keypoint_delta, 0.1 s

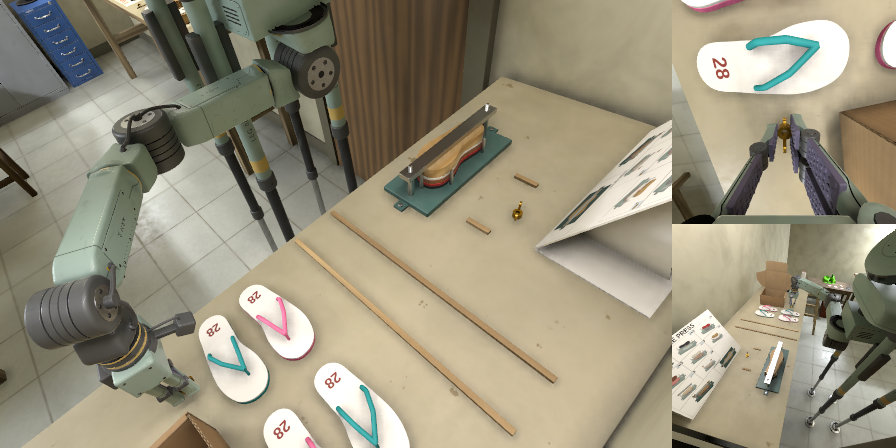R -350 589 206, 0 100 0, 54 0 -84, 15. Base. Camera 632, -13 76 64, 99 17 0

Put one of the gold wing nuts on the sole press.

R522465519501500494497500507 B500500500
